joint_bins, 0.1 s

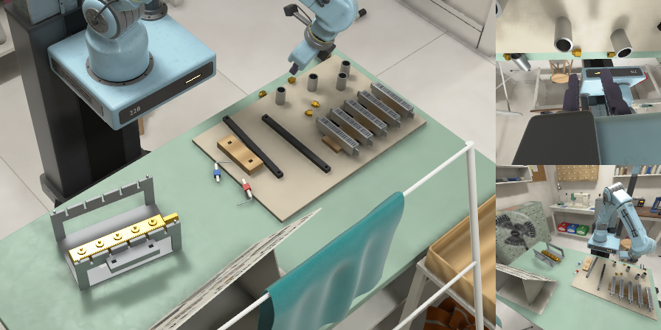R joints -15 36 26 99 -30 79 5, 429 264 91, -35 -9 -93, 26 -96 0, 30. Torso joints 517. Camera 1407 -803 1369, -48 45 -75, 66 75 3

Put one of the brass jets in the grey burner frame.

128 138 126 113 122 142 118 78 128
